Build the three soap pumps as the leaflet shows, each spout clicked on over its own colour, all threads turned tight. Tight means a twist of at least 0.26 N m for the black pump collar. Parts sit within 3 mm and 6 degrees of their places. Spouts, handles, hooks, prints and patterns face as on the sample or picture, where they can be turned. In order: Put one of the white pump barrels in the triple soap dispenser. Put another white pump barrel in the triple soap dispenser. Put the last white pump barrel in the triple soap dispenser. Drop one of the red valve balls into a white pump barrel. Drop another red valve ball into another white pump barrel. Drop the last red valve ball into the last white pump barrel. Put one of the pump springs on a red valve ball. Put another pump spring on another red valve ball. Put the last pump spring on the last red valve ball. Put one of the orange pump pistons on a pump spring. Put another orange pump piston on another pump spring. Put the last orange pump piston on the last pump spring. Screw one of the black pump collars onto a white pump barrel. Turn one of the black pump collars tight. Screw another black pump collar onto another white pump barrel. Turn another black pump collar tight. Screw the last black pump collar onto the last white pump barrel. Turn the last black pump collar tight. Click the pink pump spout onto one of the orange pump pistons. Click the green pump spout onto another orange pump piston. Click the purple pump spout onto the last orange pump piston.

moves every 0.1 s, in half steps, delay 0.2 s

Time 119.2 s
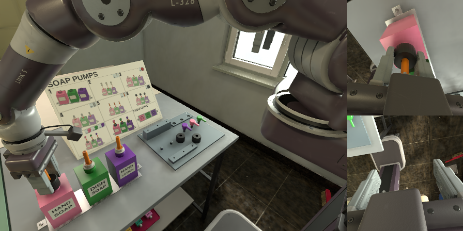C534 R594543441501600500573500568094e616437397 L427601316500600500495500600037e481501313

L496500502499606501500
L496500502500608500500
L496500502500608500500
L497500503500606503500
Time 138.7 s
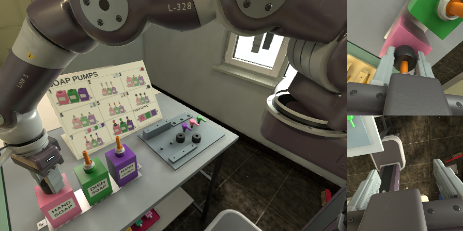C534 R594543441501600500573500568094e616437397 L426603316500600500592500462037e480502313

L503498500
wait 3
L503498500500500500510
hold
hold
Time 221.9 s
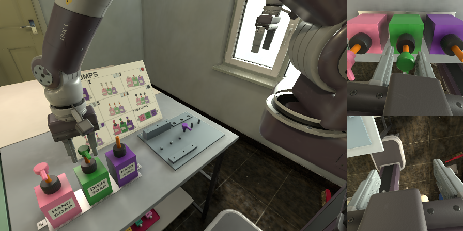C534 R594543441501600500573500568094e616437396 L444591331502600498585500552039e489482323

L503472500
L504446501
L515442510
L528452525500498500503
L548472551500496500500
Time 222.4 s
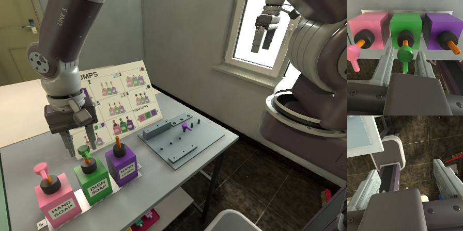C534 R594543441501600500573500568094e616437396 L444584331501600498585500552039e491478323

L568494571500494500500
L579510583500494500500
L583520587501496499500
L583528587503496500500
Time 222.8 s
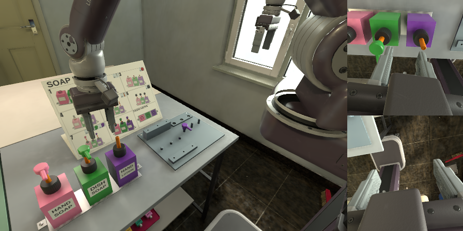C534 R594543441501600500573499568094e616437397 L458580346501600497583501555042e500469332

L582532586503494500500
L582536583503494500500
L582540583503494500500
L579540583503494500500
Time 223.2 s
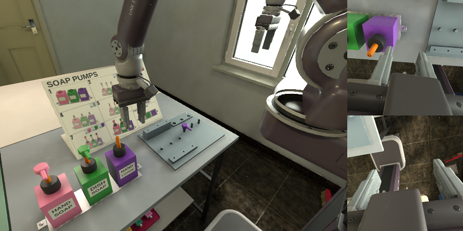C534 R594543442501600500573500568094e616437396 L474586362501600498581501558042e505470341

L579542583503494500500
L580546582
L580546582503496500500
L577548582503494500500
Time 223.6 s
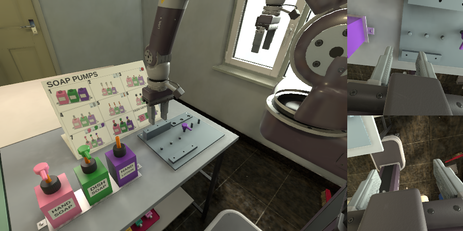C534 R594543442501600500573500568094e616437396 L491596380500600498579501562042e513476355

L576550580504494498500
L574554576504494498500
L568554571503494500500
L553548555503496500500
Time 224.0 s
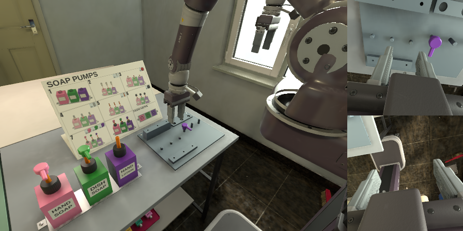C534 R594543442501600500573500568094e616437396 L508607398500600499576501565042e522486369

L535538533
L516522515
hold
hold
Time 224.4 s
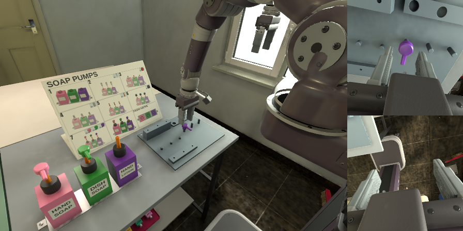C534 R594543442501600500573500568094e616437396 L518617408500600499574501567042e530498377

hold
hold
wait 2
L497500497
hold
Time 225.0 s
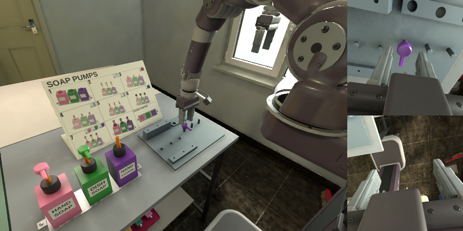C534 R594543442501600500573500568094e616437396 L518617408500600500574500567042e530498377

hold
hold
L500512497500502500500
L500526497500504500500
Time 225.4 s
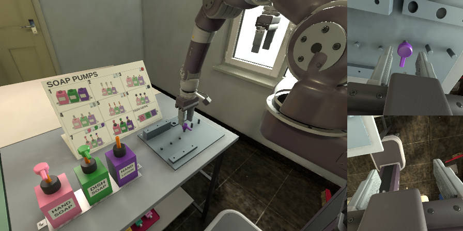C534 R594543442501600500573500568094e616437396 L518617408500600500574500567042e530498377

L501528496
L501520499
L501510499
hold
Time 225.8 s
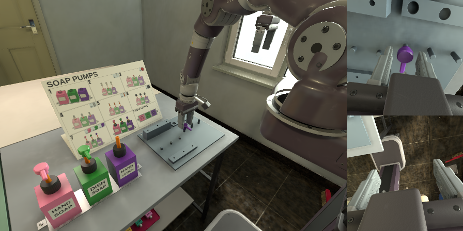C534 R594543442501600500573500568094e616437396 L518622408500600499576500565042e530502378

hold
L500498497501500501460
L500498497500500500460
L500498497500500500470
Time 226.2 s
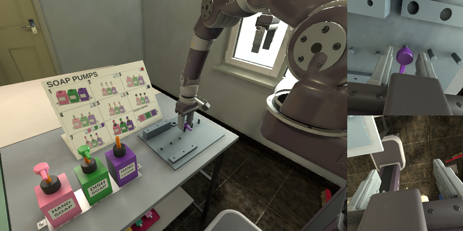C534 R594543442501600500573500568094e616437396 L518623408500600500576500565042e530503378

hold
hold
hold
L501474499
L498448496
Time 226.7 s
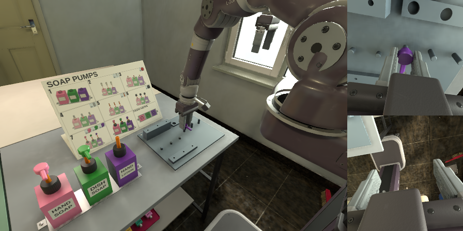C534 R594543442501600500573500568094e616437396 L518623408500600500576500565026e530503378

L486440482
L472442465499500499500
L453442445
L438442429
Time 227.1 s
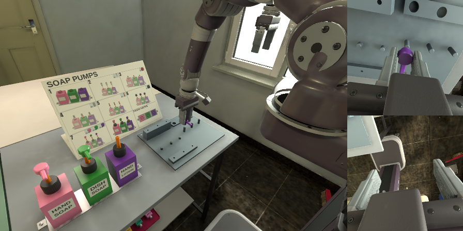C534 R594543442501600500573500568094e616437396 L516613406500600500576500565026e528492374

L430446419
L427448417496498499500
L425450415
L425452415
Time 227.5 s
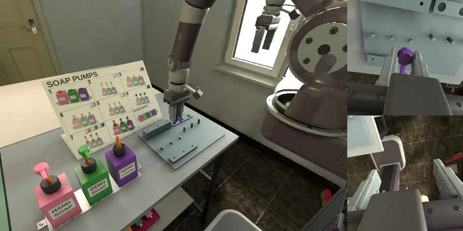C534 R594543442501600500573500568094e616437397 L502600391501600500576499566026e518479363

L425454412496500499500
L425456412
L422460413497498500500
L422462413497498500500
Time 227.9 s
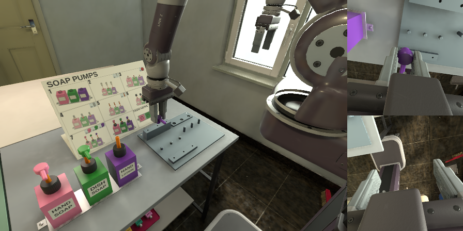C534 R594543442501600500573500568094e616437396 L485590373502600499575499566026e510471349

L425466412
L428472418497500500500
L442488436
L462500456
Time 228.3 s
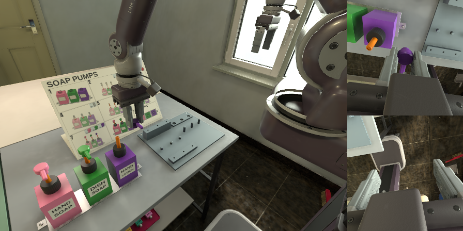C534 R594543441501600500573500568094e616437397 L468582355502600499575499567026e503468336

L483502477
L495500493
hold
hold
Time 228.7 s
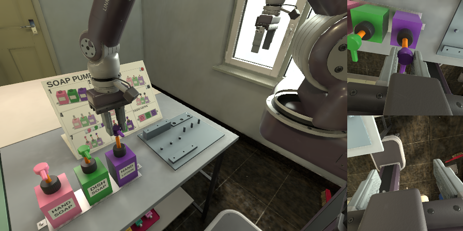C534 R594543441501600500573500568094e616437396 L461582347503600498575499566026e500470332

hold
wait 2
L503498500
hold
hold
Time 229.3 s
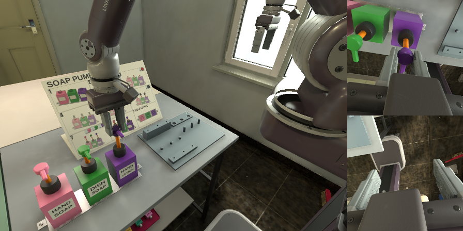C534 R594543441501600500573500568094e616437396 L461582347502600498575500567026e500470332

hold
L503508500
L503516500
L501518499500502500500
L501516499
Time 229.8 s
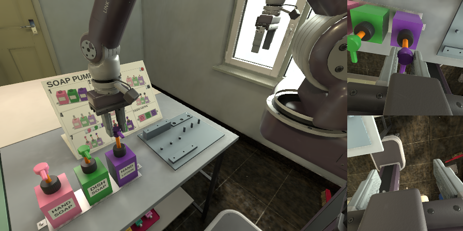C534 R594543441501600500573500568094e616437396 L461584347503600498575500567026e499470332

L503520500
L503524500
L503526500
L501534499
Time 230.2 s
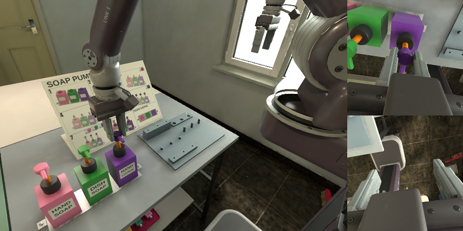C534 R594543441501600500573500568094e616437396 L461587347503600497575500566026e498473333

L503536497
hold
hold
hold
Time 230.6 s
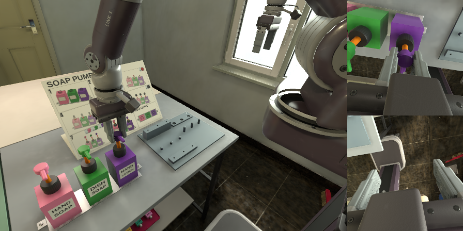C534 R595543441500600500573500568094e616437397 L461589347501600498575500566027e497475334

L504516496
L504508496
L503500497
L504494498
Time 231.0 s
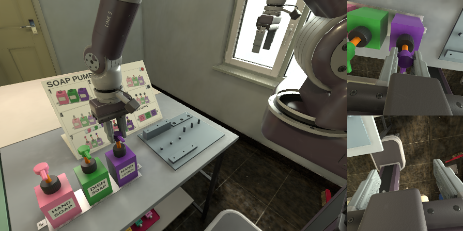C534 R594543442501600500573500568094e616437397 L461589347502600498575500566026e497475333

hold
L504494498
hold
hold
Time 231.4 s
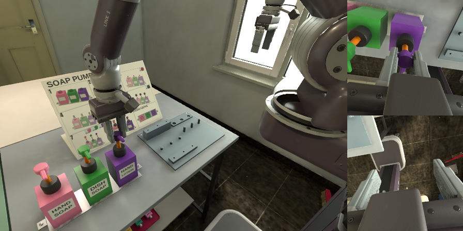C534 R594543442501600500573500568094e616437396 L461589347502600498575500566026e497474333

L503496497
L501498499499500499512
hold
hold
hold
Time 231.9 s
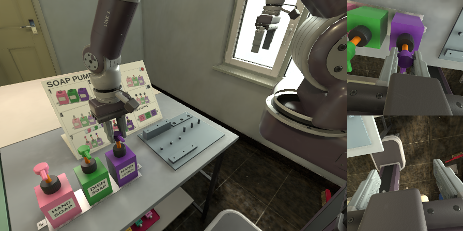C534 R594543442501600500573500568094e616437396 L461589347503600498575500566031e497475333

hold
hold
L504476498
L504454498501500501540
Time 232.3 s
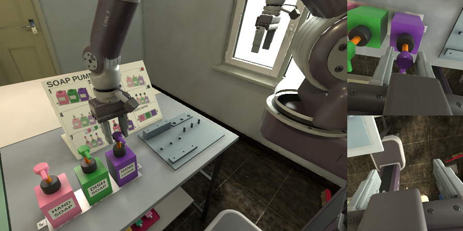C534 R594543441501600500573500568094e616437396 L461589347503600497575500566038e497475333

L507446495501500501540
L513444488501498501540
L524442473501498501540
L534444461503500503540
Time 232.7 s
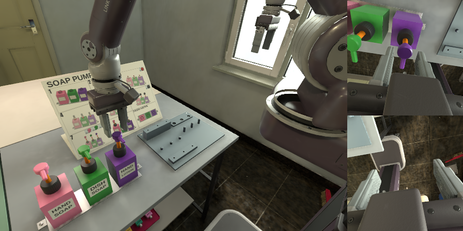C534 R594543441501600500573500568094e616437396 L462581347502600498575500566038e500469332

L536460462503500503540
L529478470501500501540
L516490485500500500515
hold
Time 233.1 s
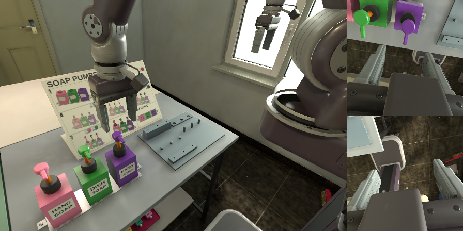C534 R594543441501600500573500568094e616437397 L468570340500600500575500567079e509458326

hold
hold
hold
hold
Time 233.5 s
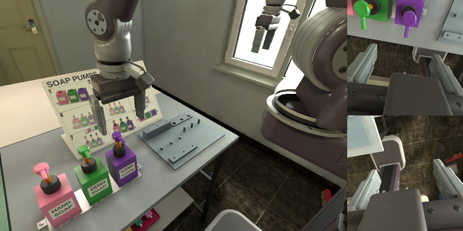C534 R594543442501600500573500568094e616437397 L469569338500600500575500567094e510456325

hold
hold
hold
hold
